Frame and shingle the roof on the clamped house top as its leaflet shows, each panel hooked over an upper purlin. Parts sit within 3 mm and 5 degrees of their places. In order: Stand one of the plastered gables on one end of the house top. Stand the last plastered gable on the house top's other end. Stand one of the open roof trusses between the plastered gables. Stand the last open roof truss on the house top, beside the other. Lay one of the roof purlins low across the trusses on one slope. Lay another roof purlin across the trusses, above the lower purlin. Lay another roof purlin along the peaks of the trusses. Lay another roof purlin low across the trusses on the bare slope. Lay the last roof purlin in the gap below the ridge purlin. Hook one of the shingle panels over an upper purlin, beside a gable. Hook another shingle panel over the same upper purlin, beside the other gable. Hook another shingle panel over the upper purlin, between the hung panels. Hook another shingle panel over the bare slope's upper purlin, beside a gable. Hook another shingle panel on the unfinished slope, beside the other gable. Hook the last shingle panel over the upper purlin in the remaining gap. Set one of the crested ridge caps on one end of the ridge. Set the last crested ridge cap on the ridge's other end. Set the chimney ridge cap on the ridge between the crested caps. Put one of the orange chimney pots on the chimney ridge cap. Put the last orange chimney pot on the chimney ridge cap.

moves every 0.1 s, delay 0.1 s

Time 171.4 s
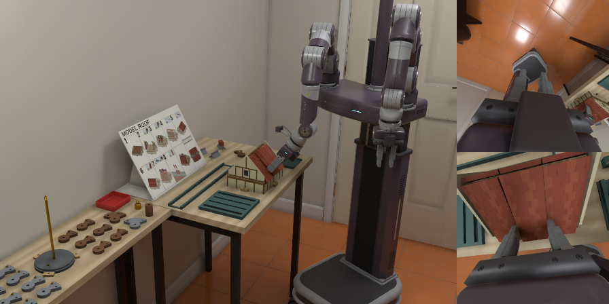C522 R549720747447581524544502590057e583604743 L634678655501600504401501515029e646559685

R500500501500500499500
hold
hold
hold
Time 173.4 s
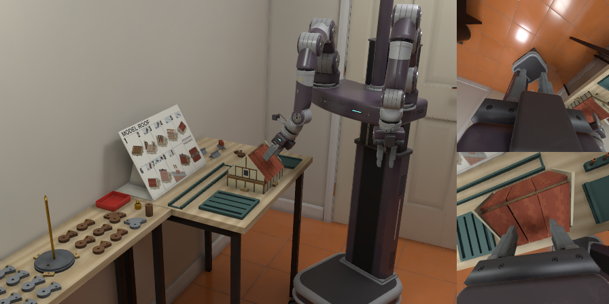C522 R542704751456585530564507576066e574586752 L634678655501600504401501515029e646559685

R455480536492530496500
R455492541491530496500
R457501544491529496500
R461508547491528496500
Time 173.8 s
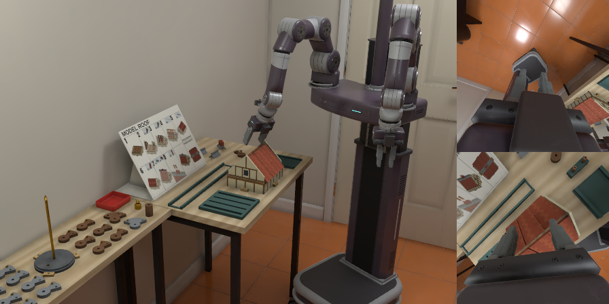C522 R524697766475591533590509543066e556581766 L634678655501600504401501515029e646559685

R464514548490526496500
R466518550490525497500
R467520551490525498500
R469522551490524500500
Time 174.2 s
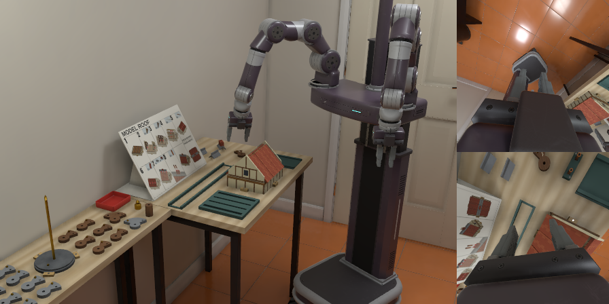C522 R509704785493596526600506505066e541587783 L634678655501600504401501515029e646559685

R471523551491523501500
R472525551491522501500
R473526551490522501500
R475527548491521502500
